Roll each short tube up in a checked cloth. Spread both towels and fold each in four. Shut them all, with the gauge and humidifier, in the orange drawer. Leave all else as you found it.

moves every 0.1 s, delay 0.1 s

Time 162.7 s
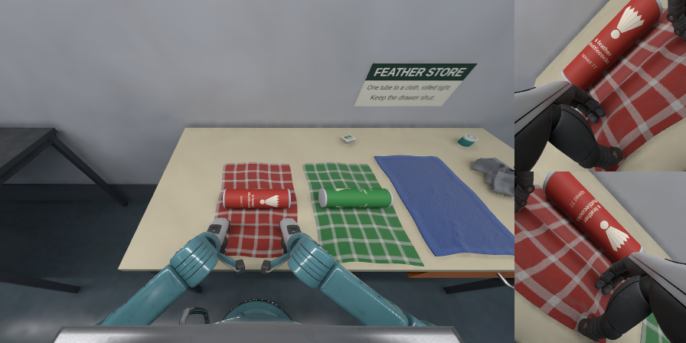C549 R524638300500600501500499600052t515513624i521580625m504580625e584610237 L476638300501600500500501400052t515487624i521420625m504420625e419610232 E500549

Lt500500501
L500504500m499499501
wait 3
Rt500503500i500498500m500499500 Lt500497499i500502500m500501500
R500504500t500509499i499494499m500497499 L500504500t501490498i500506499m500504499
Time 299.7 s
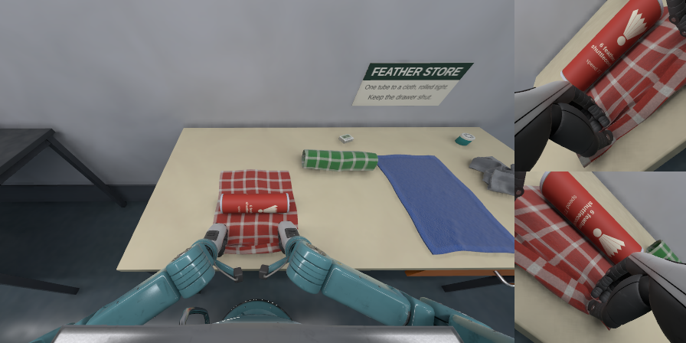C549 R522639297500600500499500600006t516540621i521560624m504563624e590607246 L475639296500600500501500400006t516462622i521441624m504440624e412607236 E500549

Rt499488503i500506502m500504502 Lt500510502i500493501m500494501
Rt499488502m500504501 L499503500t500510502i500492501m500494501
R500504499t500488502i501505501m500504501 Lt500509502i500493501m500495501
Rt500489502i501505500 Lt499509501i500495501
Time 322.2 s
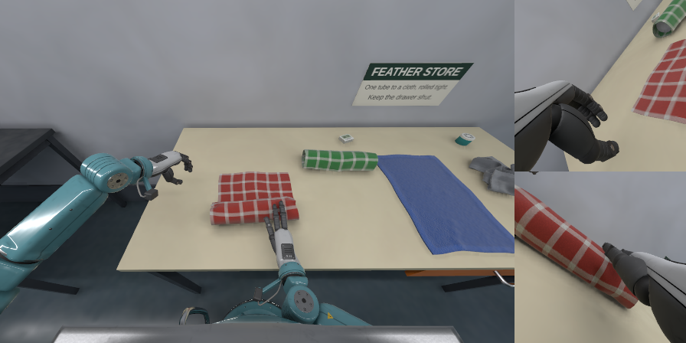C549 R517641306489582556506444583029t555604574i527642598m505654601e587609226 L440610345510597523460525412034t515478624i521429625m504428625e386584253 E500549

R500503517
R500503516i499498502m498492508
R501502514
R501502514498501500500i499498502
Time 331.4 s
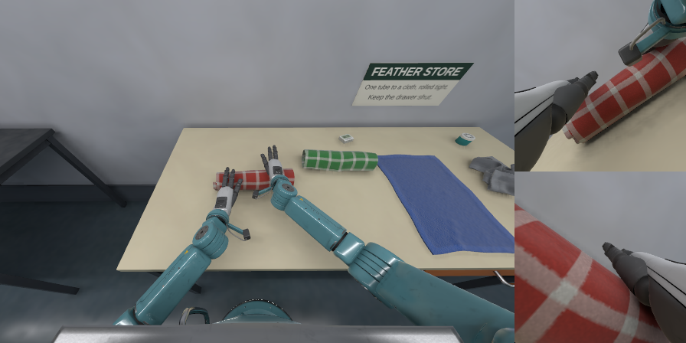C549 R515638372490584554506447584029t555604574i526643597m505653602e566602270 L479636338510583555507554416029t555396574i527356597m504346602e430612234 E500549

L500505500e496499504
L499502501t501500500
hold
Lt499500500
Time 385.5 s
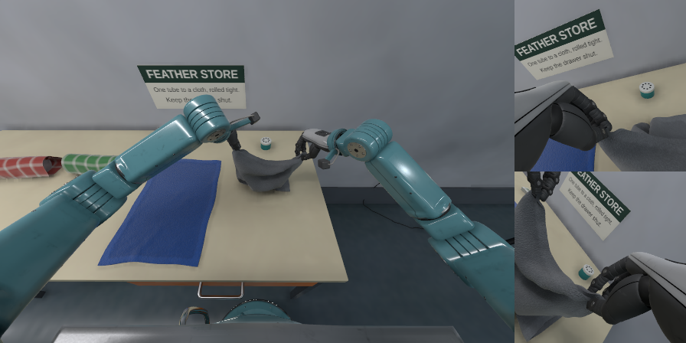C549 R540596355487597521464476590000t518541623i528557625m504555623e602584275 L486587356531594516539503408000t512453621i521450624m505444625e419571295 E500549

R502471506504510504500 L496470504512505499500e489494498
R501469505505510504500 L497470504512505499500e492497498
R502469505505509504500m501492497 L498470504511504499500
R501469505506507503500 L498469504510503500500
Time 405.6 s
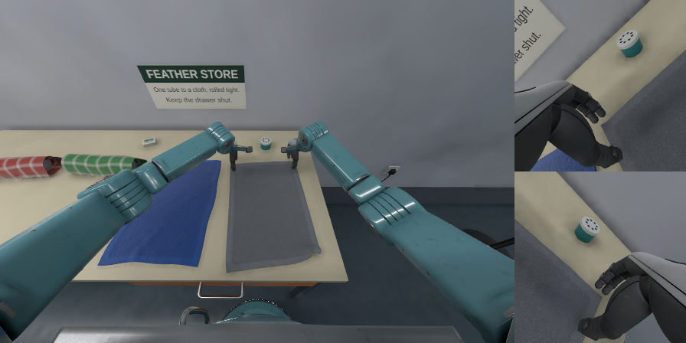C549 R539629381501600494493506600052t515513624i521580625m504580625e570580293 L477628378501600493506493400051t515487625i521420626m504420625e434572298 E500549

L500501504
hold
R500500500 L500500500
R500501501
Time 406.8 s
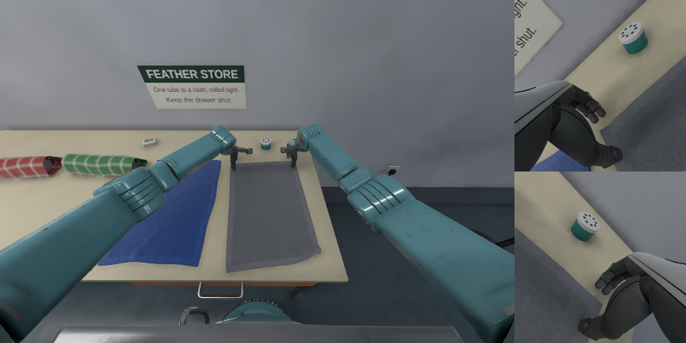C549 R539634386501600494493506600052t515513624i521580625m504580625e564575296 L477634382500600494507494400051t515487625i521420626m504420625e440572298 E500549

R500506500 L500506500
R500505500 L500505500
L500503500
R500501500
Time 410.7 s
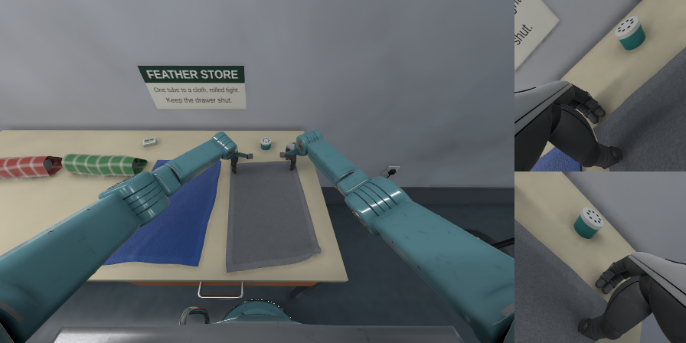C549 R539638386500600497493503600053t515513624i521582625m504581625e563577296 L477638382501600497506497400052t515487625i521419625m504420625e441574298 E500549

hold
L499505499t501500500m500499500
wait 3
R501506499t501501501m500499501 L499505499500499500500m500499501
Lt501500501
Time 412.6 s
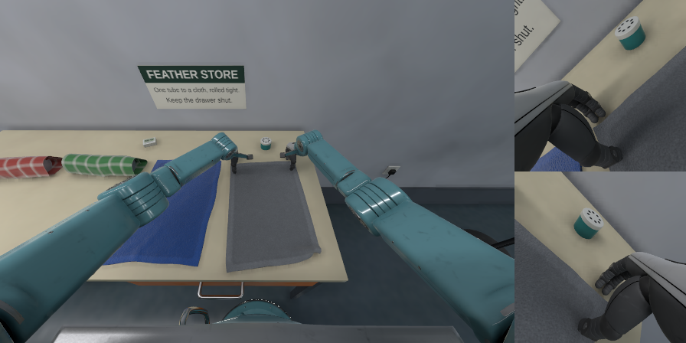C549 R539638387500600498493502600052t516513624i521581625m504580625e563577296 L477638382500600498506498400052t515487625i521420625m504419625e441574298 E500549

Rt501501501 L499504500
Rt500502501i500499501m500499500 L499504499t500498500i500501500m500501500
R501505498t500508500i500495500m500497500 L499505498t500491499i500506499m499503499
R501505497t500516498i500490499m500495499 L499505498t501483498i500511499m499506499
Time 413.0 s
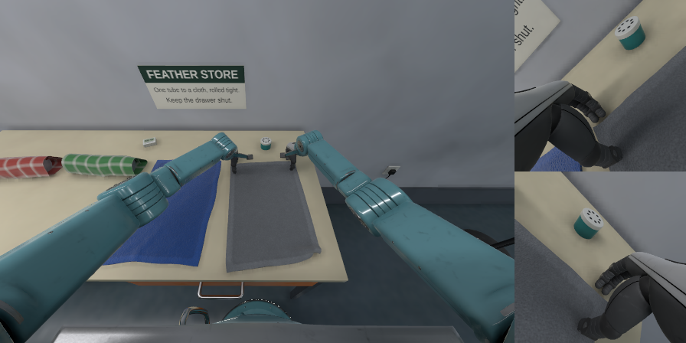C549 R539638386500600498493502600051t516514624i521580625m504579625e564577296 L477638382500600498506498400050t515486625i521421625m505419625e441574298 E500549

R501506497t502527494i499483497m500491498 L499505498t502472494i500517497m500510498
R501505498t502527494i499483497m500490498 L499504498t503469491i499519496m500512498
R501504498t502520494i500486497m500490498 L499504498t502480494m500511498
R501504497t500507499i500493499m500493500 L499503499t500496500i500505500m500506500
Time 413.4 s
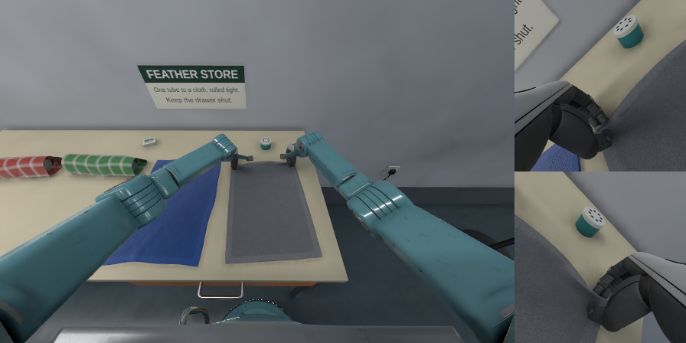C549 R539639385500600498493502600010t517540619i520562623m504569623e565578294 L477639380500600498506498400008t517459619i520439622m504431623e439575297 E500549

Rt499498502i500499501 L500503498t500503502i500502501
R501504497t499496502i500500501m500499501 L500504497t499504502i500501501m500500501
R501505497t499491503i500504501m500502501 Lt499509503i500497501m500498501
R501505497t498487504i500506502m500504502 L500505497t499512503i501495501m500497501
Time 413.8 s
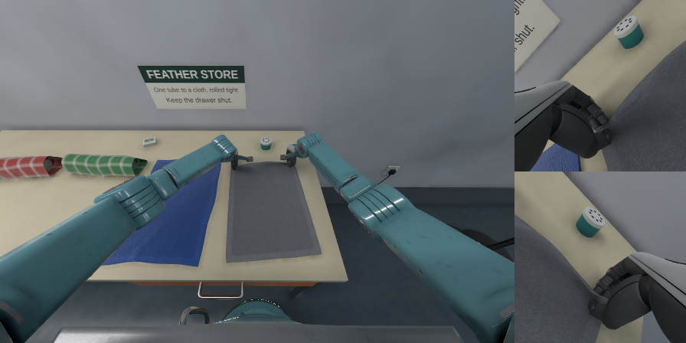C549 R539639385500600498493502600007t517540620i521561624m504564624e566580294 L477639380500600499507499400009t516461621i520438624m504435624e439576297 E500549

R501506497t498486504i501507502 L500505496t499513503i501494501m500498501
R502506497i501504502m500501502 Lt499511503i501497501m500501501
R502507496t499489503i501503501 L499505497t500506503i500497501m500499501
R502507496t500496502i500501500m499500500 L499506497t501495499i500504499m500502499
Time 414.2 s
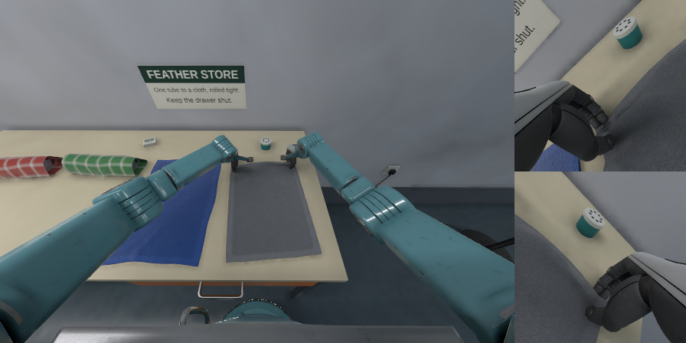C549 R539638384499600499493501600020t515531623i521566626m504567626e567580293 L477639379500600499506499400020t515469623i521433625m504433625e438576296 E500549

R502507495t501506499i499495498m500497498 L499506496t502483495i499512497m500505498
Rt502516495i499488496m500494497 Lt503474490i499519494m500510497
R501506497t502524491i499482494m500491497 L499504498t503477490i499516494m500508497
R501505498t503523490i499484494m500492497 L499504498t502481491i499515494m500507497
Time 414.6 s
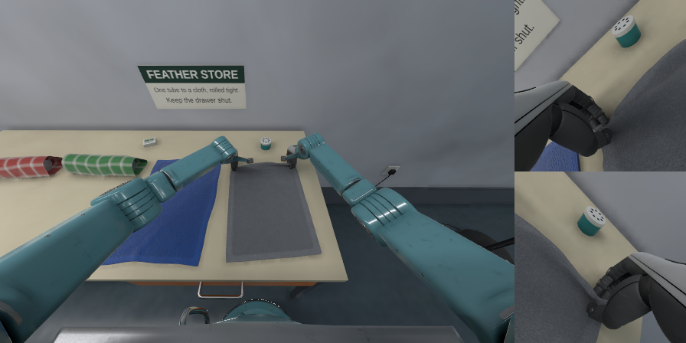C549 R539639383500600498493502600006t516540621i521559623m504563624e568582293 L477639378500600498507498400005t516459621i521439624m504437624e437577296 E500549

R501504498m500494498 L499504498t502481491i499516494m501507497
R501504497t502518491i500485494m501494498 L499505497t503481491
R501504497i500484494 L499505497t503480491i500517494m501508498
R501505497t503519491i500483494m500494498 L499505496i500518494
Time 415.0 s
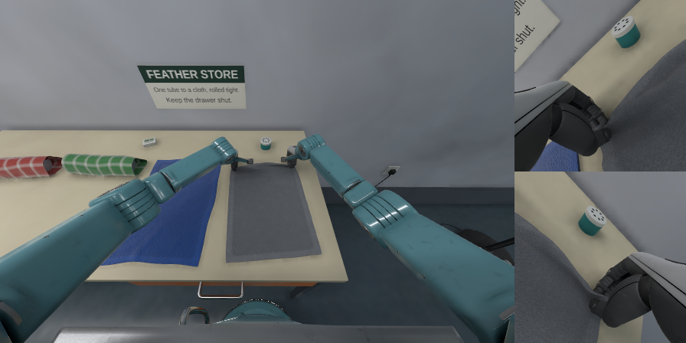C549 R539639382500600498493502600001t516543620i520560623m504559623e568583292 L477639377500600499506499400004t516458621i520439624m505439623e436577295 E500549

R501505497m500494498 L499505496i500519493
R501506496i500482494 L499506496t503479490m500508497
R501506496t502520491m500493498 L499506496t503478490i500520493
Ri499482493
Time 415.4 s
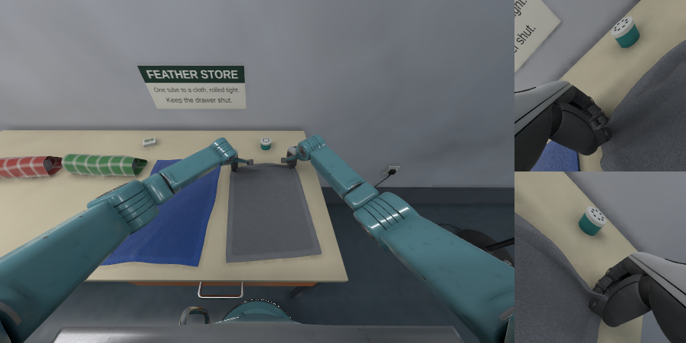C549 R539639381499600499493501600001t517543621i521560624m504558623e569583291 L477639377500600499506499400003t516457621i520439625m505440624e435578295 E500549

R501507497t502521490i498481492m500493497 L499505498i499520492m500508497
Rt502522490i498480492m501493497 Lt502477489i499521492m500509497
R502506498 Li499521491
Lm500509496
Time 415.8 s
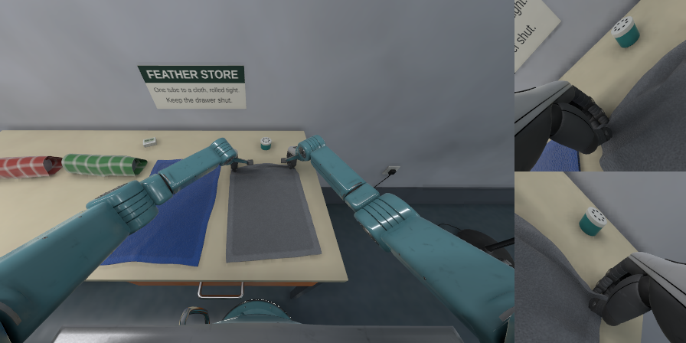C549 R539639381499600499493501600000t516544621i520560625m504558624e570584291 L477639376500600499507499400003t517457622i522439625m504440625e434578295 E500549

Rt502522489m500492497 Lt502476488i498521491m500510496
hold
Ri500479492
Rm500492496
Rt502523488i499479491 L500505498
R501504498500500499500i497479491m500492496 L500503498
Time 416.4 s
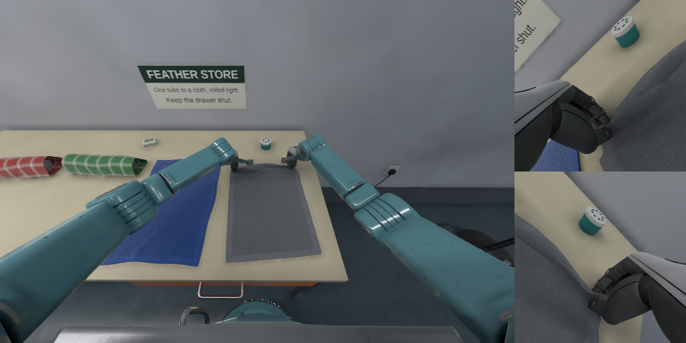C549 R540639381499600499493501600000t518543622i523560625m504557624e570584291 L477639376500600499507499400002t517458622i523439625m504441625e434578295 E500549

R501501498 L500500499500499500500
R502496499500500499500 L500495499500498500500i497521491
R501490498500499499500 L500490499
R500485497 L500484498
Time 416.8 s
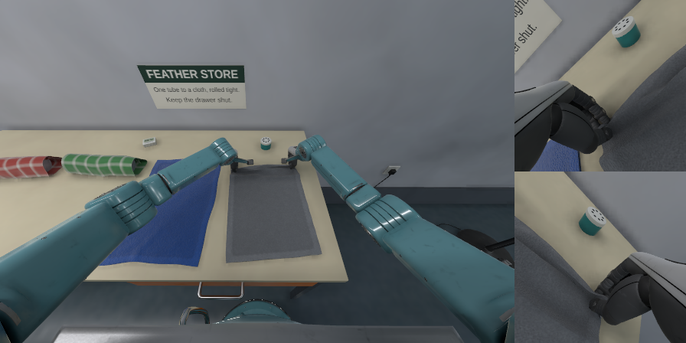C549 R540638380500600499493501600000t515544622i517560625m503556623e571584290 L477638375500600499508499400002t516458622i522439625m504441625e434578294 E500549

R500482495 L499481495
R501479492 L500479492
R501477490 L501478490501500501500i501522491
R501476489501500500500 L501477489
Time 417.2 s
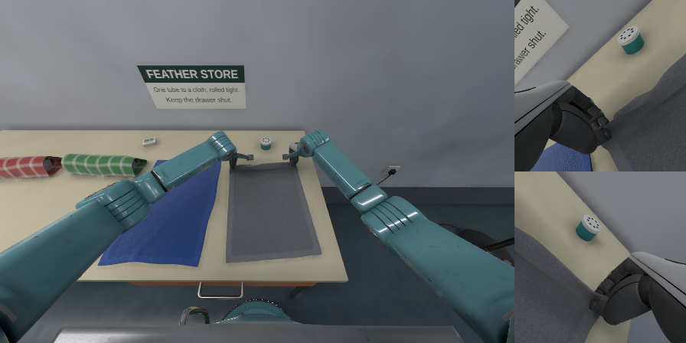C549 R540630378501600499492501600000t515544622i517560625m503556623e574585289 L477630373501600499508499400002t515458622i519439625m504441625e430577295 E500549

R501477488 L501477487501500500500
R501478487501500500500 L500477486501500500500t503475488
R501477485502500500500 L501477484501500500500i494518492m500509496
R501476483502500500500 L502476483502500500500i494518492e488494500
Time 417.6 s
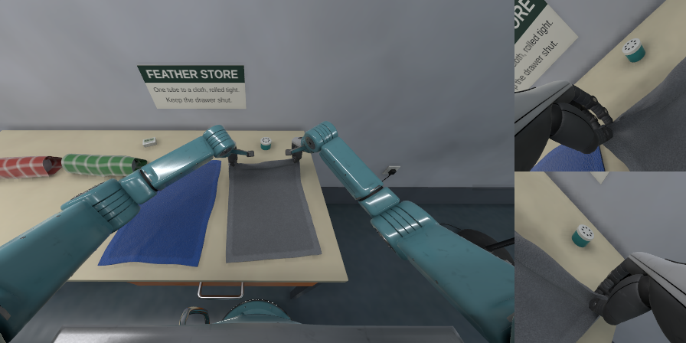C549 R540620373501600501492499600000t515544622i517560625m503556623e579586287 L477620368500600501508501400001t517458622i526443625m504442625e425576294 E500549

R502477483501501500500 L501478483t503474487i496520491m501509496
R502480484501500500500 L501480483501500500500
R502484486501500500500 L501483486
R501488489 L501487489
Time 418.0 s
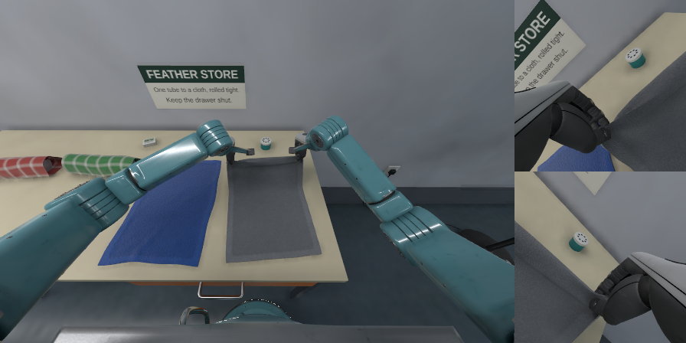C549 R541611366501600504492496600000t516544622i517560625m503556623e584587284 L478610361500600504508504400000t514457622i519441625m504443624e420574294 E500549

R500493493 L500493494500500501500
R500497498500500500500 L499498497
hold
L500500500
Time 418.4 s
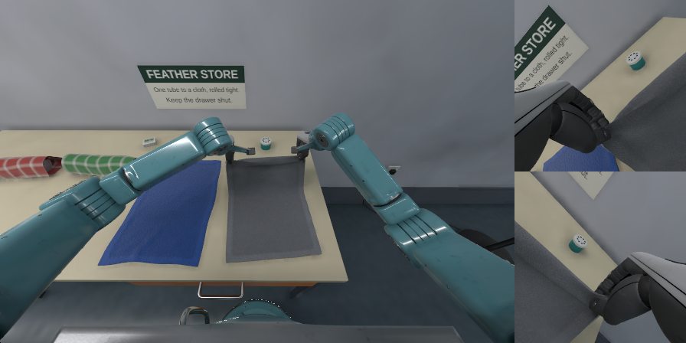C549 R541607363501600505492495600000t516544622i517560625m503556623e585587283 L478607358499600504508504400000t514457622i519441625m504443624e419574293 E500549

hold
B499500500
B490499500
B476498500
B461497500
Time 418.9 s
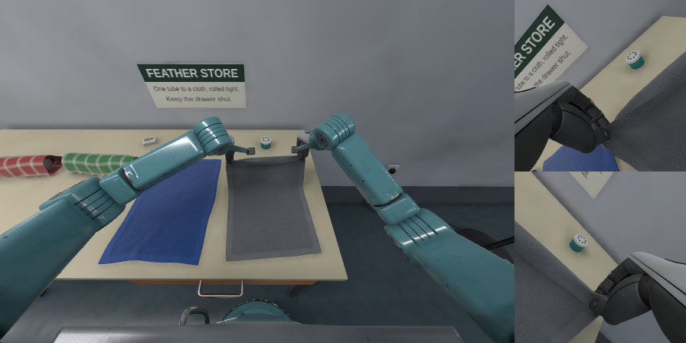C549 R541607362501600504492496600000t516544622i517560625m503556623e585587283 L478607357499600504508504400000t514457622i519441625m504443624e419573294 E500549

B450496500
B446495500
B448495500
B454496500
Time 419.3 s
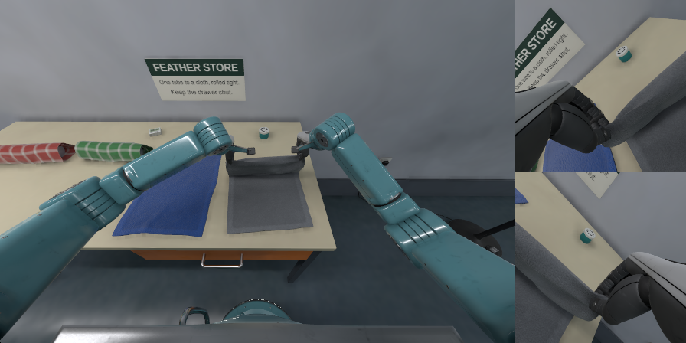C549 R541607363500600505492495600000t516544622i517560625m503556623e585587287 L478607358499600504508504400000t514457622i519441625m504443624e419574297 E500549

B466497500
B481498500
hold
hold
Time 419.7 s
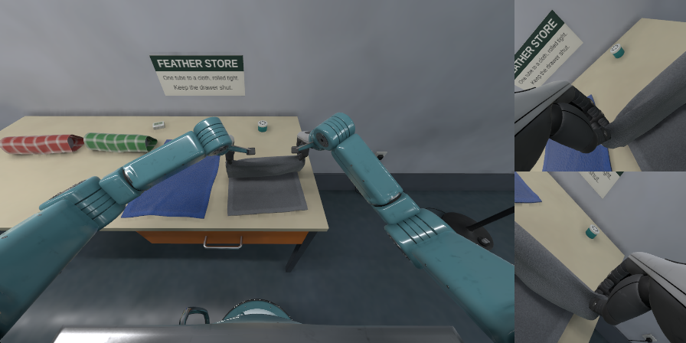C549 R541607363500600505492495600000t516544622i517560625m503556623e585587284 L478606358499600504508505400000t514457622i519441625m504443624e419574294 E500549

R500501501
hold
hold
hold
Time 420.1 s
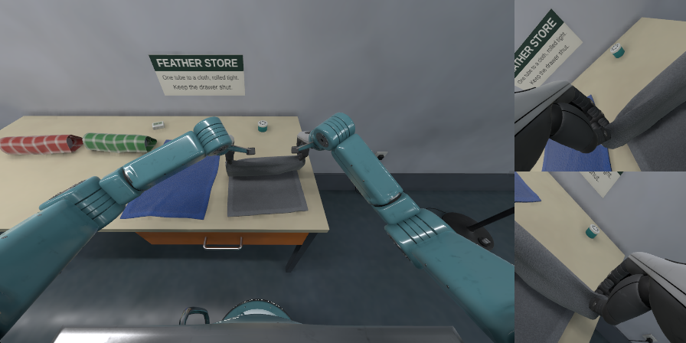C549 R541607363500600505492495600000t516544622i517560625m503556623e585587283 L478607358499600504508504400000t514457622i519441625m504443624e419574294 E500549

hold
R500500499 L500500499
R500503496502500500500 L500503495502500500500
R500507492504500500500 L500507491504500500500
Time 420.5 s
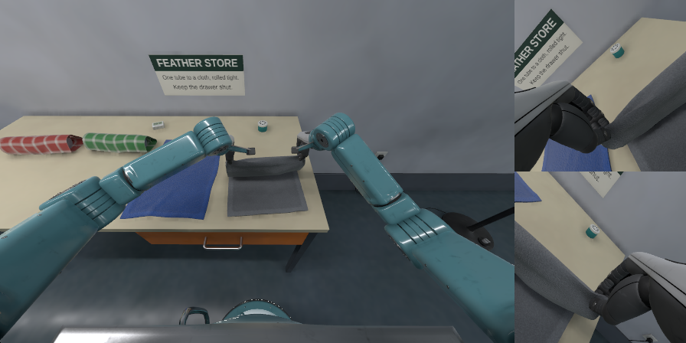C549 R541607362500600505492495600000t516544622i517560625m503556623e585587283 L478607358499600504508505400000t514457622i519441625m504443624e419574293 E500549

R500510487505500501500 L500511486505500501500
R500513484507500501500 L501513483507500501500
R500514483507500501500 L501514482508500500500
R499514483507500501500 L501514483508500500500
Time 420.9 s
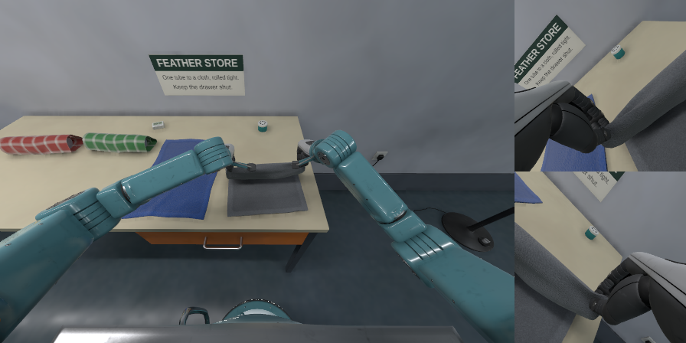C549 R541612357499599514492486599000t516544621i517560625m503556623e588592276 L478611352499599513508514401000t514457622i519441625m504443624e416578290 E500549

R500513485508500501500 L501514485507500501500
R500513486508500501500 L501514486507500501500
R500513487506500501500 L501513487506500500500
R500513488505500501500 L500513487505500500500
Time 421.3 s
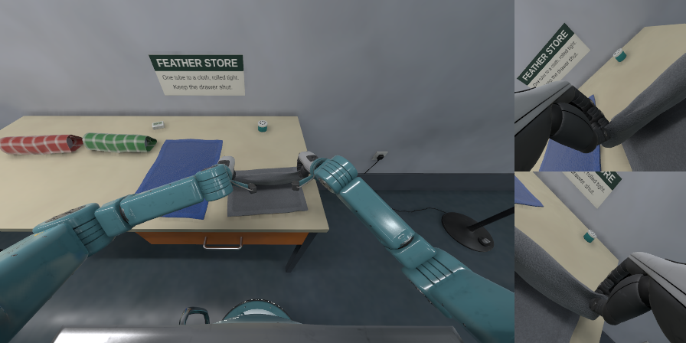C549 R541617351498597524492476597000t516544621i517560625m503556623e592597266 L479617346498597524508524403000t514457622i519441625m504443624e413583284 E500549

R500512489505500500500t503523489 L500512489505500501500
R501512490504500500500 L501512489504500501500
R501512491504500500500 L501512490504500501500e498505494
R501511491504500501500m501492497 L500512491504500500500m500509496
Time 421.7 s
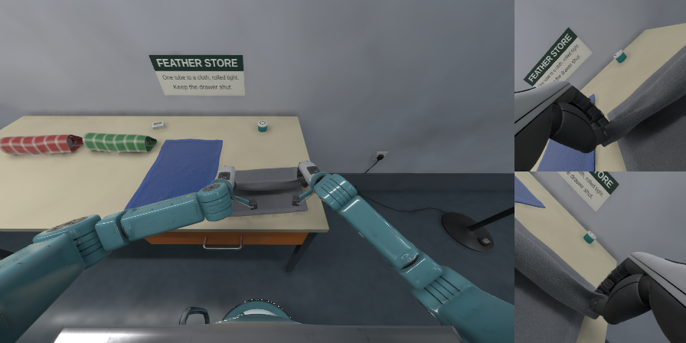C549 R541622347498595531492469595000t516544622i517560625m503556624e594600258 L479622341497595531508531405000t514457622i519441625m504443624e412587280 E500549

R501510492504500501500i503477491 L500510492504500500500
R501508493504500500500 L501508493504500500500
R501506495503500500500 L501506496
R500505497502500500500t504524488i504477490m501492496 L500505497502500500500
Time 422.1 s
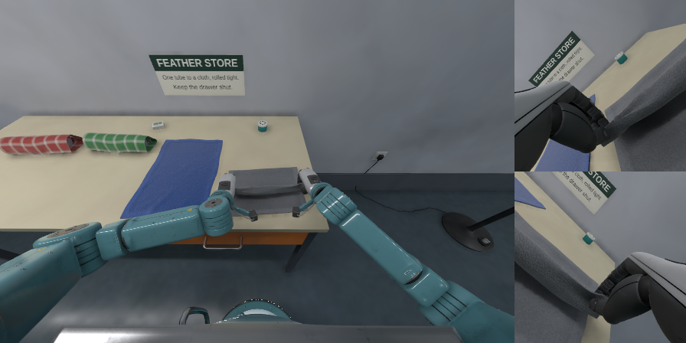C549 R541626344497593536492464593000t515544622i516560626m503556624e595602252 L479626338497593536508536407000t513457622i518441625m504442625e412589277 E500549

hold
R500501500
hold
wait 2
R500501499 L500502499
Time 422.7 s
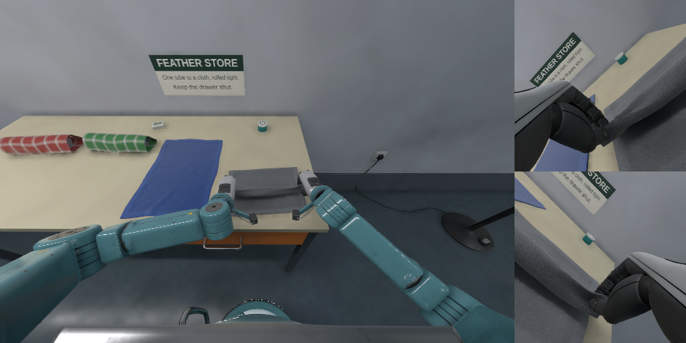C549 R541627343497593537492463592000t516544622i516560626m503556624e595603250 L479627338497593537508537408000t513457622i518441625m504442625e411590276 E500549

R500503498 L500504498
R500506496 L501506497
R500507495 L501506496
R501507495 L500507495500499501500
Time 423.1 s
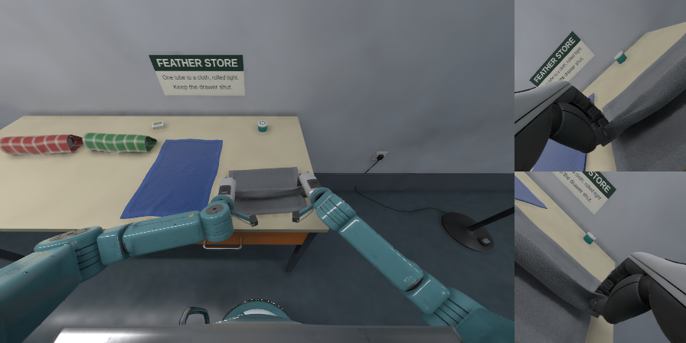C549 R541629342497593537492463592000t516544622i516560626m503556624e595603249 L479629337497593537508537408000t513457622i518441625m504442625e412591276 E500549

R501507496 L500507495
R500507496 L500508495
R500507495 L500507496
R500507496 L500507496
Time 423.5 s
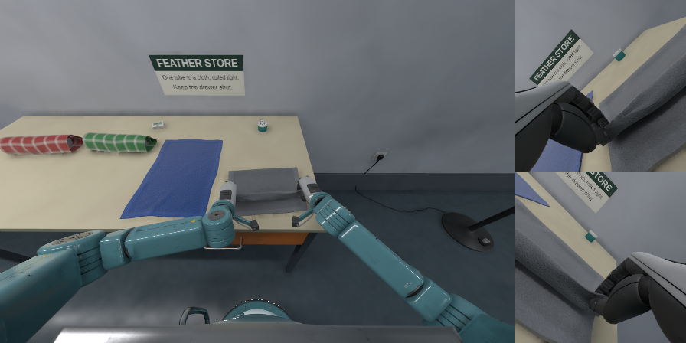C549 R541632340497593537492463592000t516544622i516560626m503556624e595604247 L479632335496593537508537408000t513457622i518441625m504442625e412592274 E500549

R500506496 L500506496
R500504497 L500504497
R500502498 L500503499
hold
